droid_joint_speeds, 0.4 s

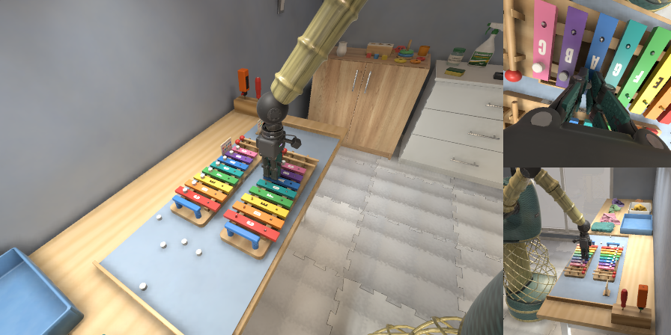R joints 132 16 17 111 -47 -34 34, 694 -189 73, 0 0 -100, -13 99 0, 9. Torso joints 593. Base. Camera 371 293 581, 50 -58 -64, -78 -62 -5

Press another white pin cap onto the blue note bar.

[-0.04, -0.02, -0.01, -0.02, 0.00, 0.03, 0.00, 1.00, 0.001, 0.000, 0.000, 0.000]
